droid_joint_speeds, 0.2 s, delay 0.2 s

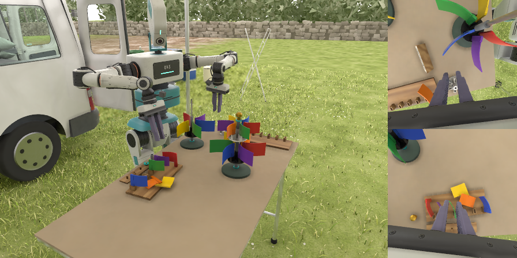R joints 109 71 -109 111 -95 73 36, 487 -349 998, 29 2 -96, 8 -100 0, 20. L joints 98 36 -95 106 -81 94 -10, 411 156 996, -8 9 -99, -98 -18 6, 20. Torso joints 402. Base. Camera 1439 -1085 1527, -65 66 -38, 71 70 -1

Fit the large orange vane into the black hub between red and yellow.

[0.00, 0.00, 0.00, 0.00, 0.00, 0.00, 0.00, 0.84, -0.01, 0.12, -0.03, -0.05, -0.02, -0.01, 0.54, 0.84, 0.000, 0.000, 0.000, 0.00]
